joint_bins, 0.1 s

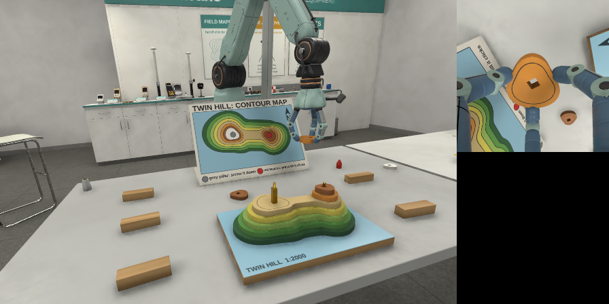R joints -17 26 117 -1 33 71, 416 130 957, 0 1 -100, 59 -80 -1, 50, tips 0 -33 146, 29 16 146, -29 17 146. Torso joints 322. Base. Camera 1024 -304 1128, -92 25 -28, 28 96 -5

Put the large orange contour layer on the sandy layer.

139 132 120 129 131 119 64 128 128 128 128 128 128 128 128 128 128 128 128 128
